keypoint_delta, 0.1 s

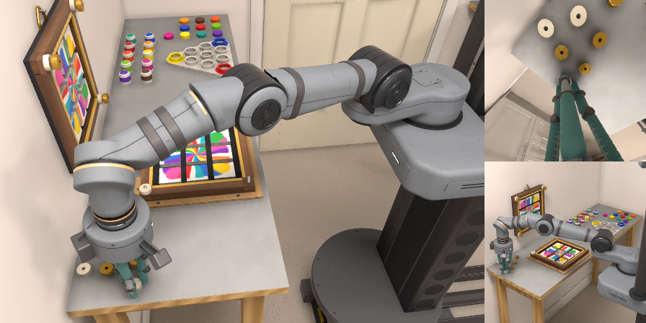R -202 683 391, -5 100 0, -12 0 99, 24. Camera 700, 0 69 72, 100 0 0

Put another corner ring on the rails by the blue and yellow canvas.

R502476500499500510501500492
